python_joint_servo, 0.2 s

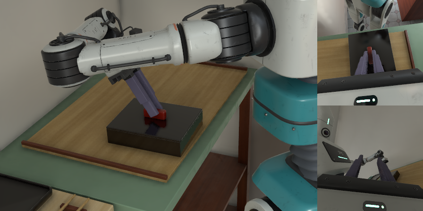R joints -28 6 22 132 -53 82 -32, 262 -117 257, 22 89 39, 77 9 -63, 51. L joints 72 72 -80 106 -67 92 -104, 319 286 83, -38 -35 -86, -67 74 0, 15. Torso joints 404. Base. Camera -769 734 748, 81 -34 -49, -42 -91 -5
right.servo_j([-0.494, 0.103, 0.376, 2.307, -0.917, 1.432, -0.560])
right.gripper.move(0.051)
left.servo_j([1.258, 1.251, -1.404, 1.857, -1.173, 1.606, -1.818])
left.gripper.move(0.015)
torso.move(0.404)
base.move(0.000, 0.000, 0.000)

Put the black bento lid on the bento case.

left.servo_j([1.256, 1.250, -1.404, 1.856, -1.174, 1.604, -1.819])
left.gripper.move(0.055)
